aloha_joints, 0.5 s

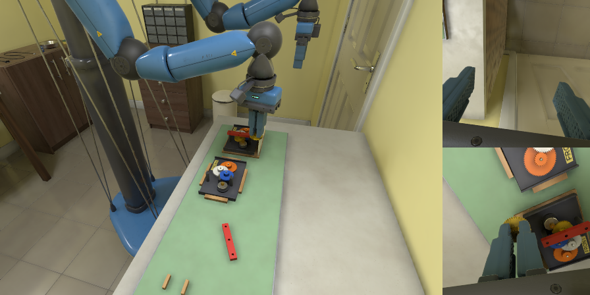R joints -10 18 87 0 -105 -70, 538 -133 972, 0 1 -100, -99 16 0, 10. L joints 1 30 85 0 -115 -1, 595 226 1061, 0 0 -100, 0 100 0, 94. Torso joints 815. Base. Camera 643 -655 1312, -30 74 -60, 93 36 -2
[0.020, 0.520, 1.490, 0.001, -2.010, -0.020, 1.00, -0.177, 0.317, 1.526, 0.005, -1.837, -1.226, 0.10, 0.815, 0.000, 0.000, 0.000]

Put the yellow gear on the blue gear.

[0.020, 0.519, 1.491, 0.000, -2.011, -0.020, 1.00, 0.033, 0.156, 1.655, 0.004, -1.810, -1.136, 0.00, 0.815, 0.000, 0.000, 0.000]
